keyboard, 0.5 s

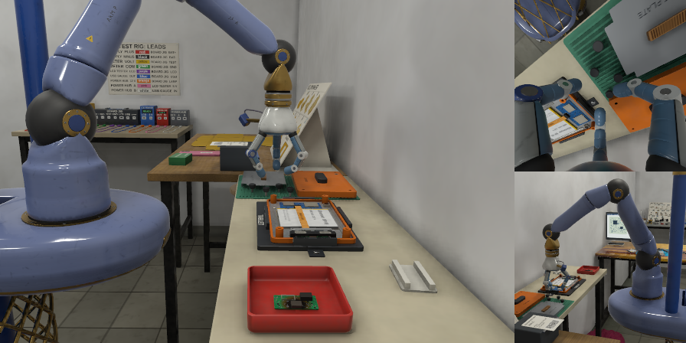R 47 188 837, 1 100 0, 88 0 47, 47, tips 0 -38 140, 25 14 133, -24 14 133. Base. Camera 1047, 0 22 98, 100 -1 0

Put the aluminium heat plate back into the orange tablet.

> a16 f4 w93 e22 x11 thumb 0 3 0 index -5 -2 -2 middle 4 -2 -2
